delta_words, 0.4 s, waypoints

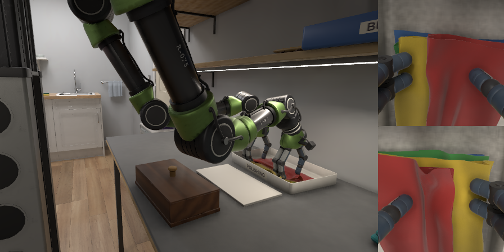R 347 310 752, 0 100 0, -91 0 -41, 59, tips 0 -38 145, 12 37 146, -12 37 146. L 278 310 909, -1 100 0, 90 1 43, 59, tips 0 38 146, 12 -38 147, -12 -37 146. Base. Camera 1147, 0 20 98, 100 -1 0

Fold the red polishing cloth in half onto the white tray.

R down 8 tipaway 0 open 1t500500500i500500500m500500500 L down 8 tipaway 0 open 1t500500500i500500500m500500500 B500500500
